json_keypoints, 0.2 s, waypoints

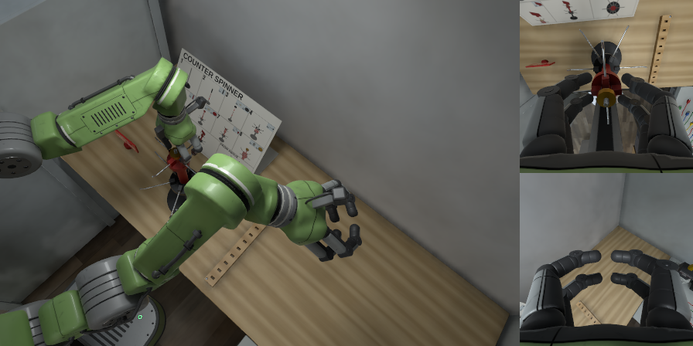R 549 -567 1400, 47 -67 -58, -82 -57 0, 11, tips 19 -14 130, 18 14 130, -18 14 131, -18 -14 131. L 593 -143 1156, 0 0 -100, -22 -98 0, 41, tips 18 29 147, 18 -28 146, -18 -28 146, -18 27 146. Base. Camera 306 -496 1938, 40 17 -90, 54 -84 8
{"right": {"points": [492.9, -486.7, 1469.1, 561.7, -558.3, 1400.0, 536.0, -576.2, 1400.0], "thumb": [19.0, -13.6, 130.5], "index": [18.4, 13.8, 130.2], "middle": [-18.4, 13.5, 130.6], "ring": [-18.4, -13.9, 130.8]}, "left": {"points": [593.3, -143.3, 1275.7, 586.5, -173.1, 1155.7, 599.8, -113.3, 1155.8], "thumb": [18.4, 28.9, 146.9], "index": [18.4, -28.4, 146.4], "middle": [-18.4, -28.1, 146.4], "ring": [-18.4, 26.6, 145.9]}, "base": [0.0, 0.0, 0.000]}

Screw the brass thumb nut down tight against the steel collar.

{"right": {"points": [493.1, -486.4, 1469.7, 561.5, -558.3, 1400.4, 535.6, -576.1, 1400.4], "thumb": [18.9, -13.2, 130.0], "index": [18.4, 13.5, 130.1], "middle": [-18.4, 13.3, 129.7], "ring": [-18.4, -13.5, 129.9]}, "left": {"points": [589.3, -127.7, 1275.9, 608.3, -151.6, 1155.9, 570.5, -103.9, 1155.9], "thumb": [18.4, 29.0, 146.9], "index": [18.4, -28.5, 146.4], "middle": [-18.4, -28.0, 146.5], "ring": [-18.4, 28.7, 146.9]}, "base": [-0.8, -0.2, 0.000]}
